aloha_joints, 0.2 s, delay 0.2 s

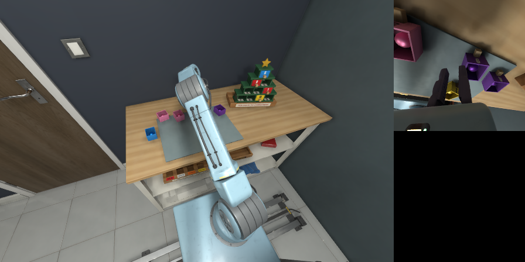R joints -11 54 -31 64 -1 83 100, 701 -53 90, -4 -5 -100, 62 -78 2, 21. Torso joints 440. Base. Camera 14 160 626, 63 -21 -75, -32 -95 0
[-0.184, 0.939, -0.544, 1.111, -0.016, 1.450, 1.741, 0.29, 0.440, 0.000, 0.000, 0.000]

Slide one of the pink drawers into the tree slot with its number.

[-0.268, 1.102, -0.638, 0.788, -0.048, 1.817, 2.159, 0.29, 0.440, 0.000, 0.000, 0.000]
